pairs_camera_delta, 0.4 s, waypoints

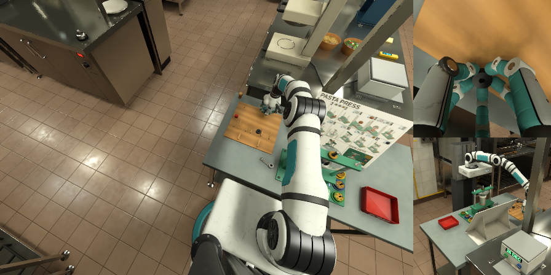R 390 -173 1069, 0 47 88, -78 -55 29, 23, tips 0 -20 146, 19 -6 146, 12 16 146, -11 16 146, -19 -6 146. Base. Camera 889, 0 -47 -88

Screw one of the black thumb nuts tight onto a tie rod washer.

position x=+49 y=+31 z=-146 rotation rx=+0.1 ry=-5.6 rz=-11.0 grip=-15 thumb thumb_x=+0 thumb_y=+11 thumb_z=-5 index index_x=-13 index_y=+4 index_z=-7 middle middle_x=-9 middle_y=-12 middle_z=-7 ring ring_x=+8 ring_y=-13 ring_z=-8 little little_x=+13 little_y=+5 little_z=-7 | base forward=+0 left=+0 turn_left=+0.0
